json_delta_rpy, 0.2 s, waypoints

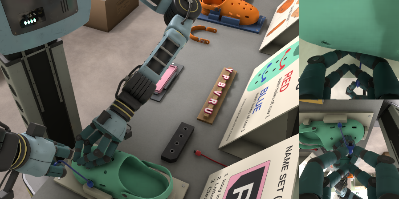R 453 -183 195, -21 53 -82, -93 -37 0, 5, tips 19 -8 129, 19 13 131, -19 4 130, -19 -5 130. L 433 -124 104, 11 -89 -45, 99 7 11, 0, tips 18 6 130, 19 -8 131, -19 -7 132, -19 7 132. Base. Camera 853 -295 718, -53 48 -69, 67 74 0

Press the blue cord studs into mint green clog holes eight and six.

{"right": {"position": {"x": 1.5, "y": -0.8, "z": -0.9}, "rotation": {"roll": -0.3, "pitch": 0.0, "yaw": -0.3}, "grip": 0.00, "thumb": {"thumb_x": 0.0, "thumb_y": 28.5, "thumb_z": -19.2}, "index": {"index_x": 0.0, "index_y": -44.3, "index_z": -35.9}, "middle": {"middle_x": 0.0, "middle_y": -39.5, "middle_z": -37.7}, "ring": {"ring_x": 0.0, "ring_y": 39.5, "ring_z": -37.2}}, "left": {"position": {"x": 0.6, "y": -0.4, "z": 0.3}, "rotation": {"roll": 0.7, "pitch": 0.1, "yaw": -0.4}, "thumb": {"thumb_x": -0.1, "thumb_y": -23.5, "thumb_z": -15.0}, "index": {"index_x": 0.0, "index_y": 36.8, "index_z": -26.9}, "middle": {"middle_x": 0.0, "middle_y": 38.1, "middle_z": -28.9}, "ring": {"ring_x": 0.0, "ring_y": -37.9, "ring_z": -28.9}}, "base": {"forward": -0.1, "left": 0.0, "turn_left": 0.0}}
